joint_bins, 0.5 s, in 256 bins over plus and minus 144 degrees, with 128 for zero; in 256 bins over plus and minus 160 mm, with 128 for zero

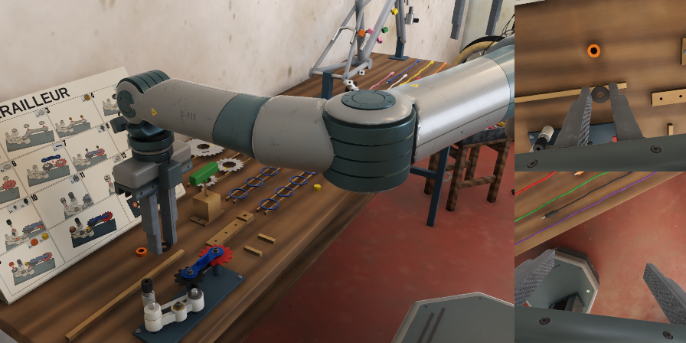R joints 121 95 -91 130 -72 114 -106, 326 -500 1009, 0 0 -100, -56 -83 0, 128. L joints 77 75 -78 79 87 -89 4, 552 653 830, 0 0 -100, 0 -100 0, 25. Torso joints 610. Base. Camera 36 1135 1323, 49 -74 -46, -83 -55 0

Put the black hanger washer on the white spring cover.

128 128 128 128 128 128 128 255 129 134 130 124 129 125 118 46 128 128 128 128
